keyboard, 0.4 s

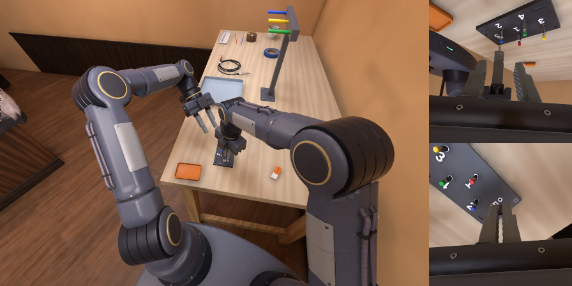R 54 570 391, 0 100 0, 65 0 -76, 5. L -17 507 476, 46 71 -53, 76 0 65, 36. Camera 627, 0 79 62, 100 0 0

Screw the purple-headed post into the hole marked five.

R> a1 f15 w1 x5
